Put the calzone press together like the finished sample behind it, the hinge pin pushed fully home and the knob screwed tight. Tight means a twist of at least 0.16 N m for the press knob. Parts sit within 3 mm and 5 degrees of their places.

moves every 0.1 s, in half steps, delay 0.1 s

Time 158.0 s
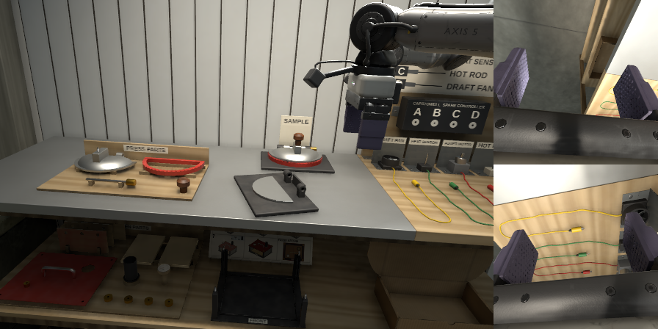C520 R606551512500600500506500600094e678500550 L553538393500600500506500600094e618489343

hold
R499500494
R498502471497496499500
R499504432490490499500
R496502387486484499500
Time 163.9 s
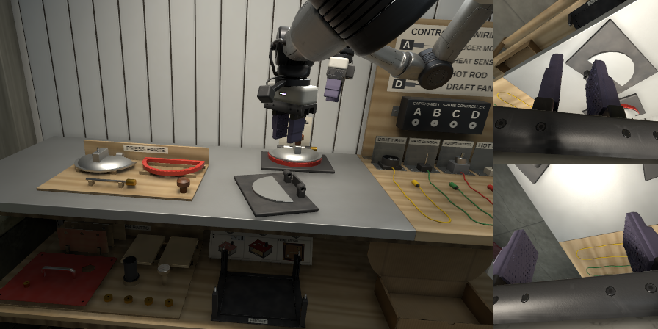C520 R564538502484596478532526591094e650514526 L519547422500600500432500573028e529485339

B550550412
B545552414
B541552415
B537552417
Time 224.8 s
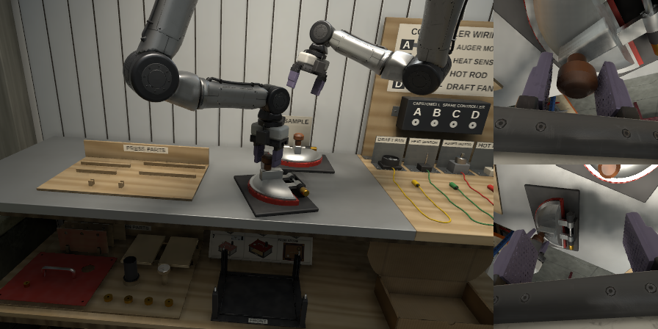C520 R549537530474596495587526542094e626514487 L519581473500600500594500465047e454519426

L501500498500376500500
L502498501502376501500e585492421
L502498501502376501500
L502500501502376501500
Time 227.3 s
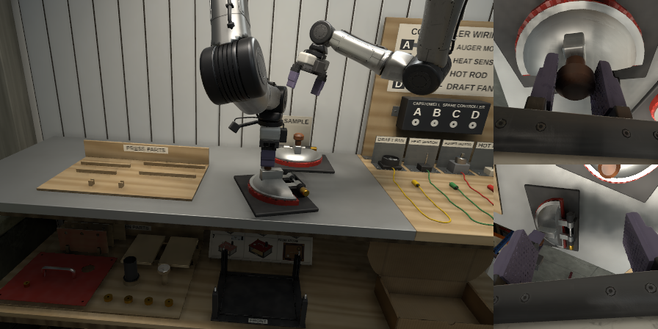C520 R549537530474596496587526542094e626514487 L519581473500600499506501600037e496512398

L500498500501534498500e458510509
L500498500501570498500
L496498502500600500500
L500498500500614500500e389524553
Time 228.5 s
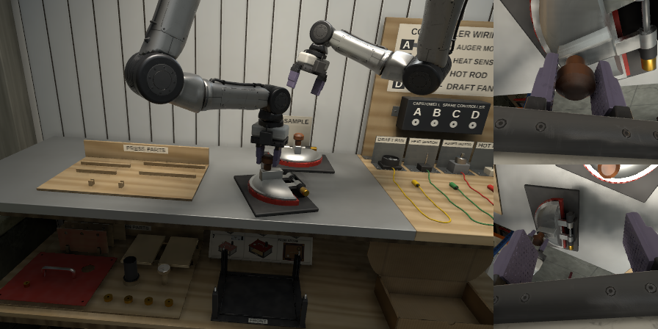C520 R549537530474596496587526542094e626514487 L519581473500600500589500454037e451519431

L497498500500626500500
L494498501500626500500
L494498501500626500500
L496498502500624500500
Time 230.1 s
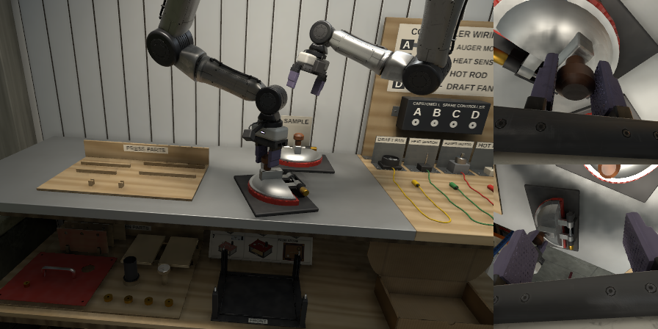C520 R549537530474596496587526542094e626514487 L519582473500600500450500586037e451501503

L502498501500608500500
L500498500500588500510
L500498500500552500500
L500498500500520500500
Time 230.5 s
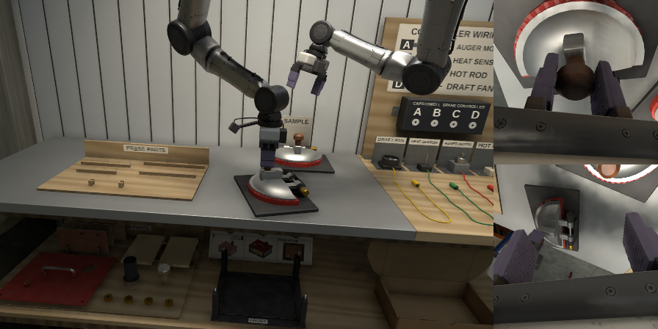C520 R549537530474596496587526542094e626514487 L519582473500600500519500598037e461495514

hold
hold
hold
hold
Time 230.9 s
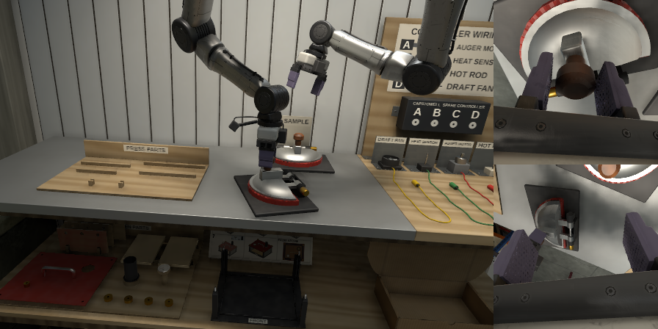C520 R549537530474596496587526542094e626514487 L519581473500600500522500597047e461495515

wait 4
L501500498
hold
hold
hold
L500500500500466500500
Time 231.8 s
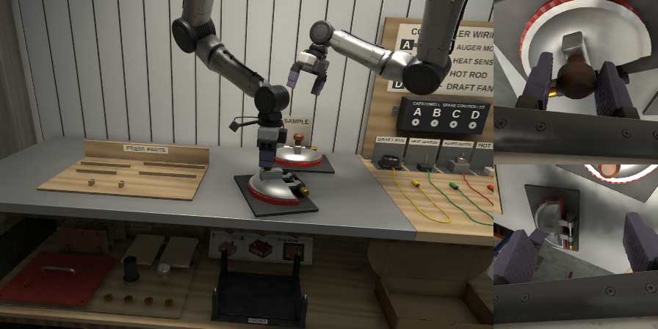C520 R549537530474596496587526542094e626514487 L519581473500600500522500598047e461495515

L500500500500430500500
L498502499500402500500
L500500500500386500500
L500500500500376500500
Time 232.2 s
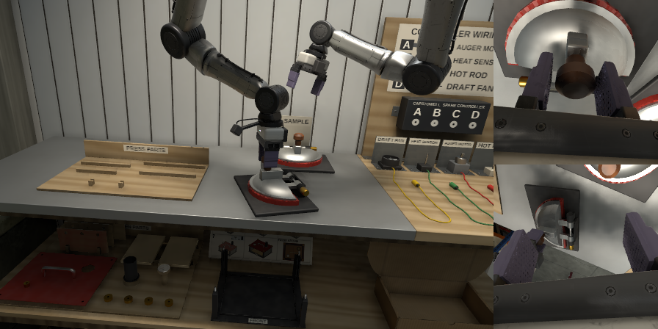C520 R549537530474596496587526542094e626514487 L519582473500600500470500595047e454499508

L500500500500374500500
L500502500500376500500
L500500500502376501500
L500500500502374501500
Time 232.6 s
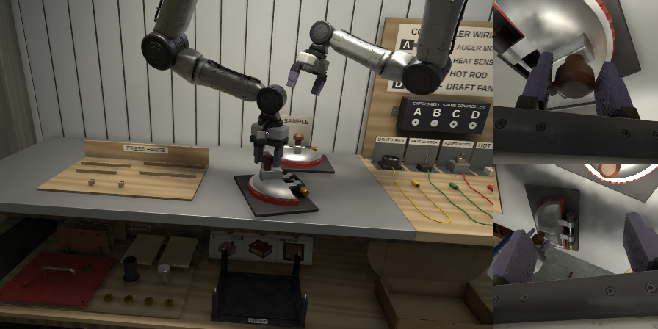C520 R549537530474596496587526542094e626514487 L519582473500600499403500525047e444508487

L500500500501374498500
L498502499501376498500
L500500500500376500500
L500500500500376500500
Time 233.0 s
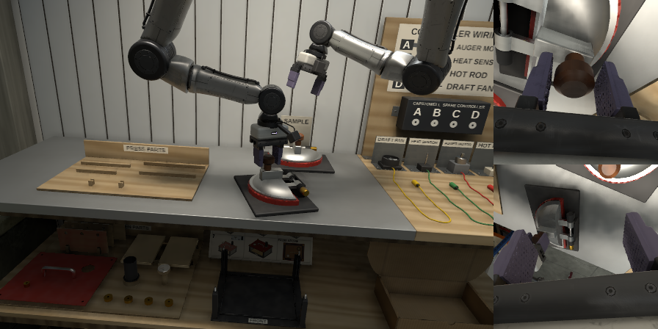C520 R549537530474596496587526542094e626514487 L519582473501600500414500449047e441511475

L500500500502376501500
L501500498502376501500
L503500500500376500500
L500500500500374500500
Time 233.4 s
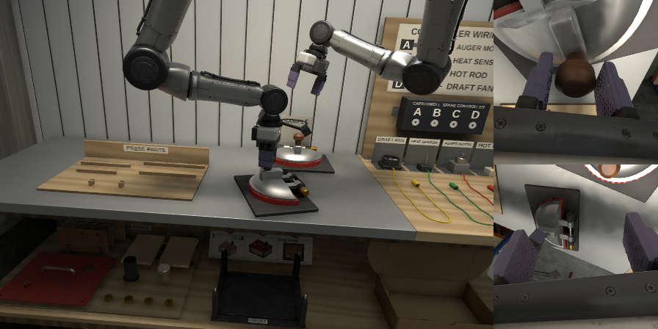C520 R549537530474596496587526542094e626514487 L519582473500600500497500400047e442516453

L500500500500376500500
L500500500500376500500
L502500501500376500500
L500500500502376501500
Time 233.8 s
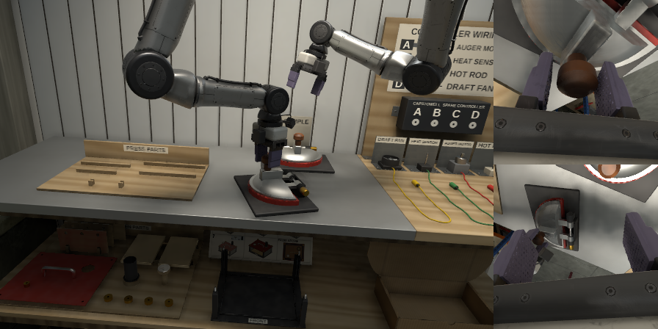C520 R549537530474596496587526542094e626514487 L519582473500600500577499436047e449519435

L501500498502376501500
L501500498500376500500e564500416
L502500501500374500500
L502500501500374500500
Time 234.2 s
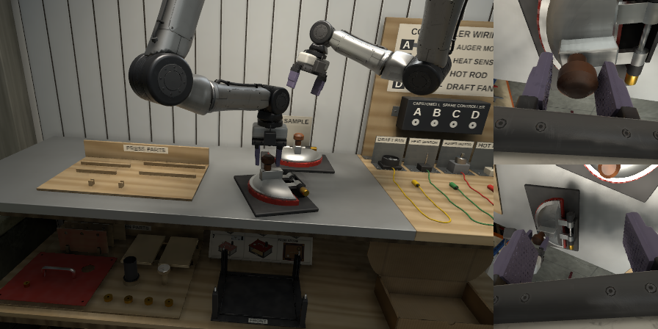C520 R549537530474596496587526541094e626514487 L519582473500600500598500520047e462519417

L501500498500376500500e596486424
L500500500502376501500
L502498501502378501500e609478443
L503500500500392500500
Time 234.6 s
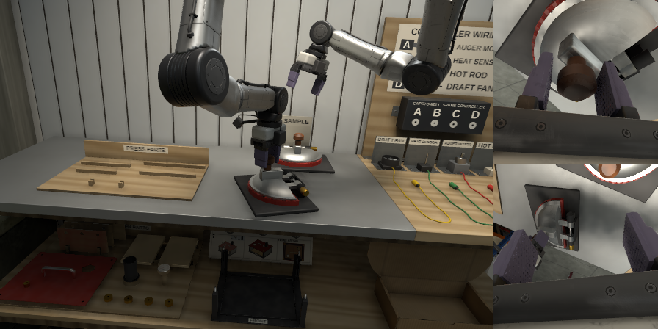C520 R549537530474596496587526542094e626514487 L519582473500600500555500583047e477516405

L502500501500412500484
L502500501500450503500
L502498501502482501500
L499498502
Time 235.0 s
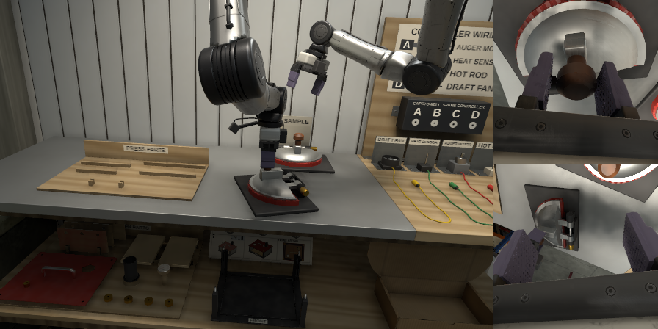C520 R549537530474596496587526541094e626514487 L519582473500600500506500600047e495512399

hold
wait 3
L503500500500500500493
L503500500500500500504
hold
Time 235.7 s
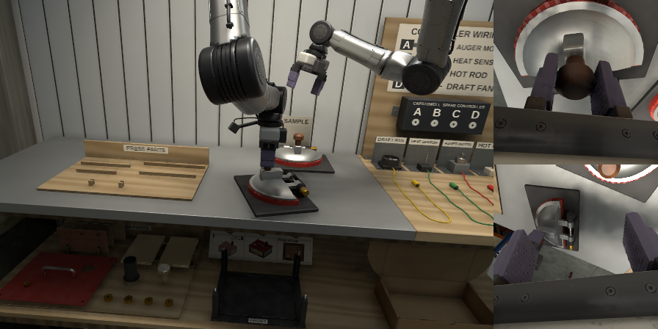C520 R549537530474596496587526542094e626514487 L519581473500600500506500600037e495512398

L500500500
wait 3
L500500500500534500500
L500500500500570500500e425520524
L499500502500600500500
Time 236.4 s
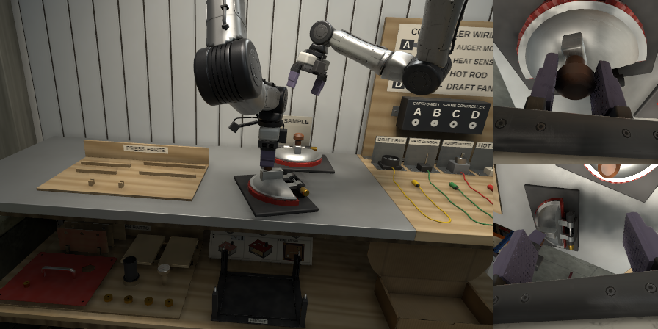C520 R549537530474596496587526542094e626514487 L519582473500600500521500598037e493513399

L499500502500614500500
L500500500500624500500e390522566
L500500500500624500500
L500500500500626500500
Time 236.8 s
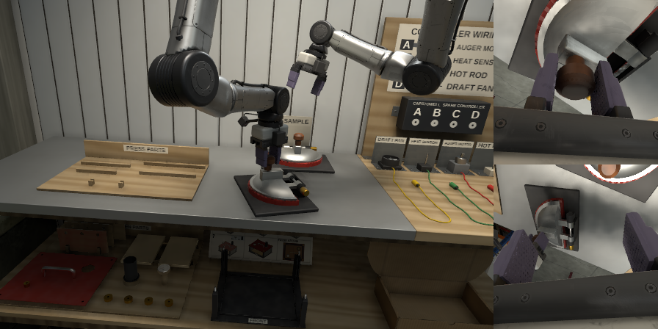C520 R549537530474596496587526542094e626514487 L519582473500600500586500551037e472517409

L500500500500626500500
L498500499500626500500
L498500499500626500500e431498594
L496500499500626500500
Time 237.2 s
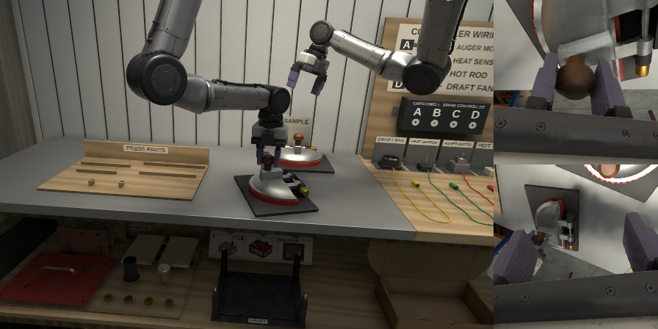C520 R549537530474596496587526542094e626514487 L520582473500600500589500454037e451519431

L496500499500624500500
L496500499500626500500
L494502501502626501500
L494502501502626501500
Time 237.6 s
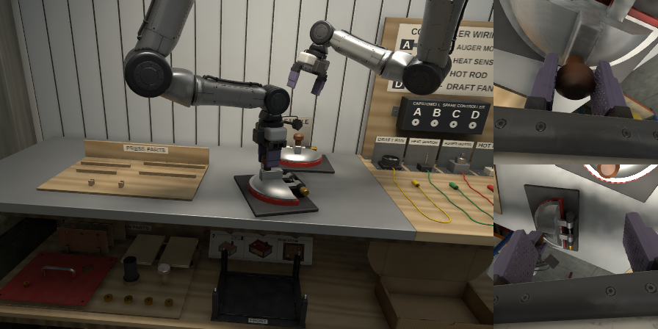C520 R549537530474596496587526542094e626514487 L520582473501600500530500405037e445518445

L493502502502624501500
L493502502502624501500
L494502505502626501500
L494502505502626501500
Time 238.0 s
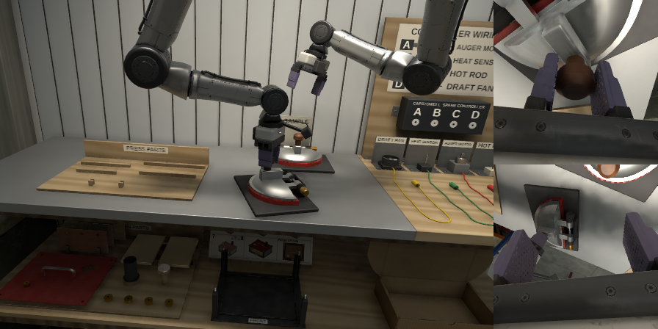C520 R549537530474596496587526542094e626514487 L520582472500600500436500423037e441514466

L495502506500626500500
L496500505500624500500
L496500505500624500500
L499500504501626498500e522470588
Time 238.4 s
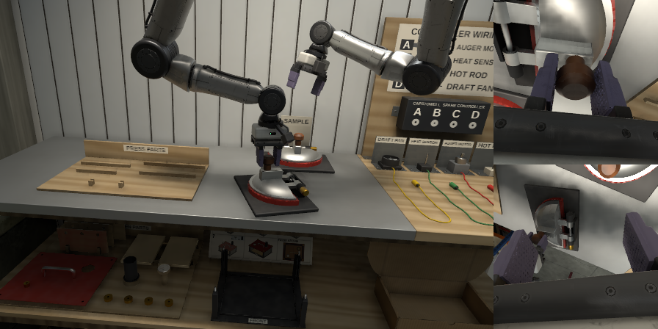C520 R549537530474596496587526542094e626514487 L519582473500600499400500502037e442509482

L499502504501624498500
L499502504501618498500
L502500504500610500500
L502500504500600500500
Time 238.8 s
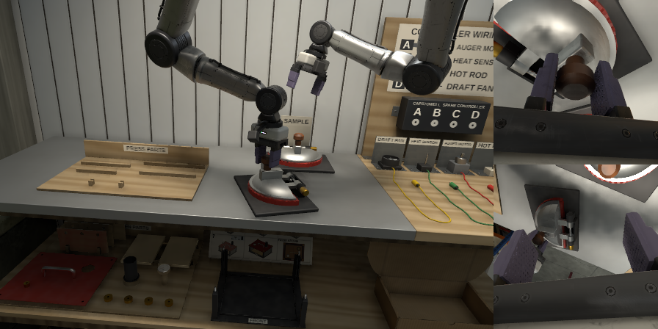C520 R549537530474596496587526542094e626514487 L519582473500600500428500570037e446505495

L502500501501588498500
L502500501501576498500
L503500500500568500500
L503500500500562500500
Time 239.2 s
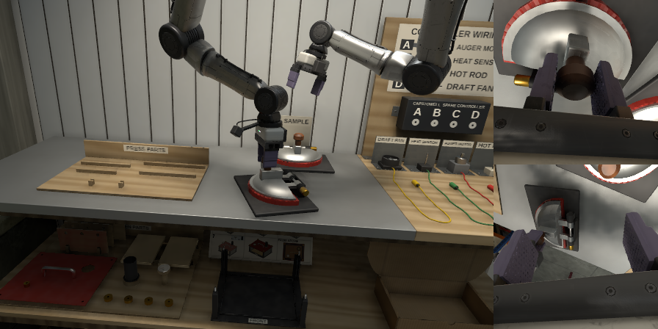C520 R549537530474596496587526542094e626514487 L519582473500600500480500598037e454499507

L501500498500554500500
L501500498500546500500
L501500498499536502500
L501500498500524500500
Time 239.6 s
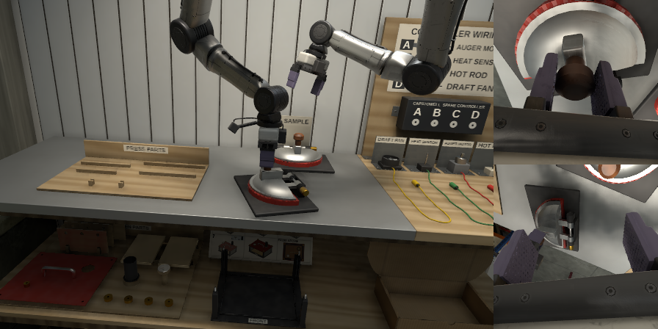C520 R549537530474596496587526542094e626514487 L519582473500600500517500598037e461495515

L501500498
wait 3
L501500498500500500513
hold
hold
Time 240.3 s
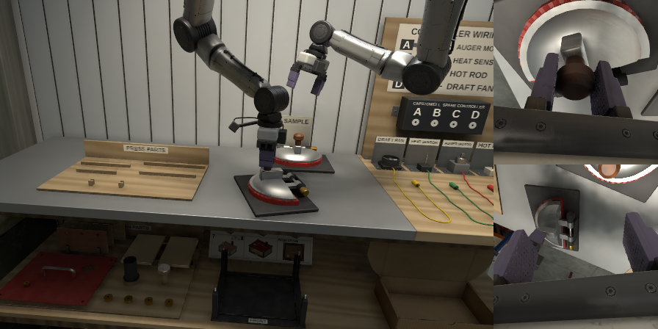C520 R549537530474596496587526542094e626514487 L519582473500600500521500598037e462495515

hold
hold
hold
hold
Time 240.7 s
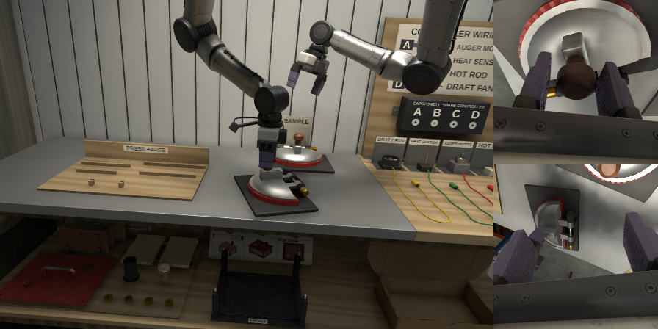C520 R549537530474596496587526542094e626514487 L519582473500600500521500598050e462495515

hold
L500468500e491490506
L507438498e489480515
L532432494500492500500
L564444487500484500500
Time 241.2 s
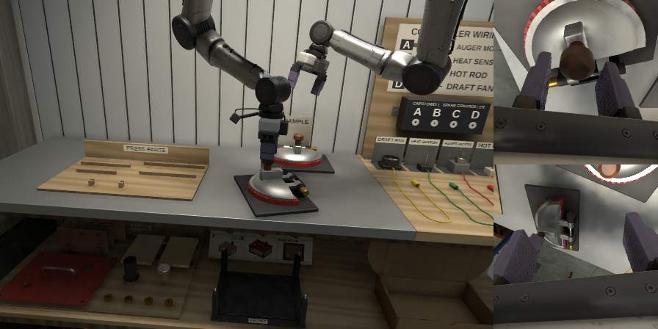C520 R549537530474596496587526542094e626514487 L521572473500600500519500598050e462492517

L598460478500476500500
L618474475499472502500
L630480471499470502500
L625482472500470500500e600542465
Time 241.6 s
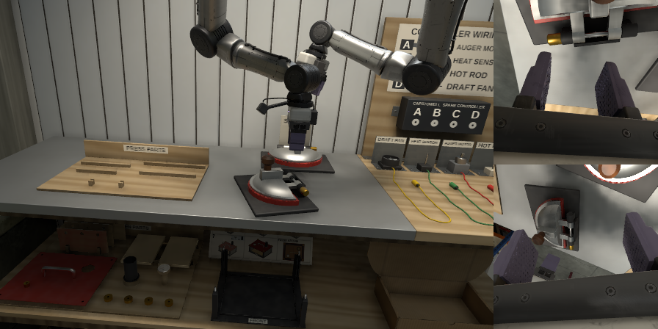C520 R549537530474596496587526542094e626514487 L541566468500600500503500600050e474497516

L601484477501476498500e580534465
L572488483500482500500
L540494492500490500500
L515498496
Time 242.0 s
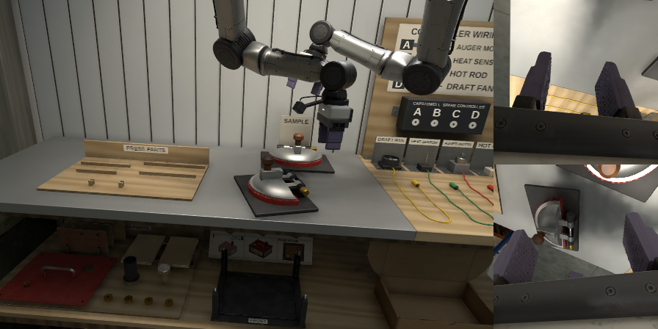C520 R549537530474596496587526542094e626514487 L561563464500600499487500599050e493505509

hold
hold
hold
hold
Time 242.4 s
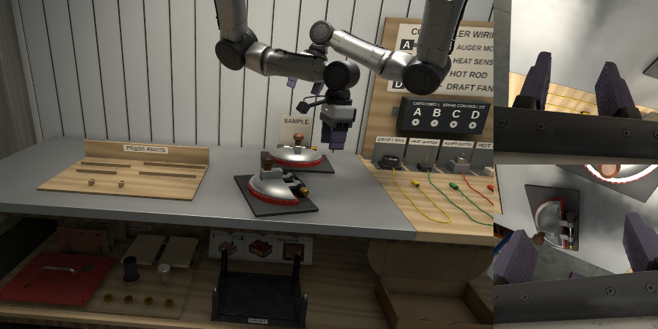C520 R549537530474596496587526542094e626514487 L561563463500600500487500599050e494505509

hold
hold
hold
hold
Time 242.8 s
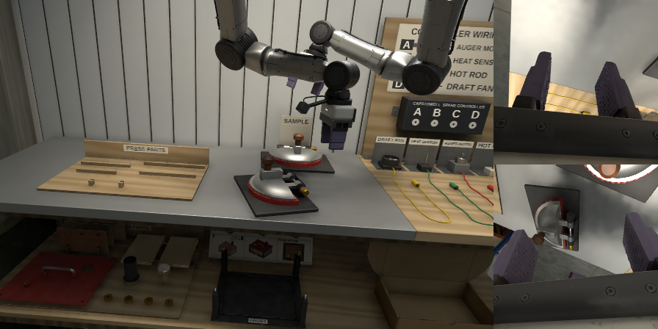C520 R549537530474596496587526542094e626514487 L561563463500600500487500599050e493505509

hold
hold
hold
hold
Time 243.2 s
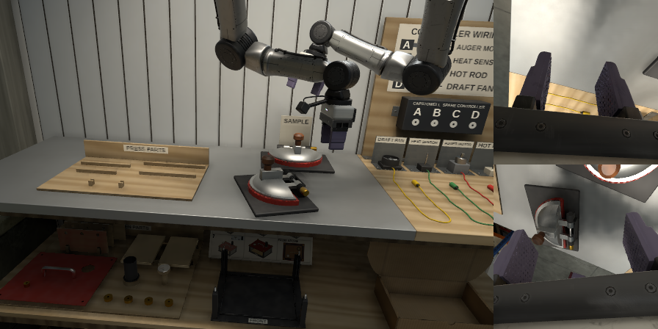C520 R549537530474596496587526542094e626514487 L561563463500600500487500599050e493505509

done
